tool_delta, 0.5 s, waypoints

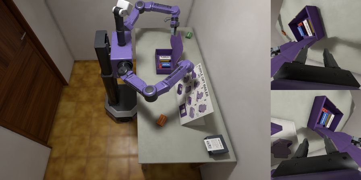R 354 1000 855, 0 78 63, -50 -55 67, 53. L 360 1000 1270, -2 78 -63, 52 54 66, 53. Base. Camera 1193, -1 85 53, 100 1 0

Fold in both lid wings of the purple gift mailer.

R494525513498507453501 L493475512503507547501
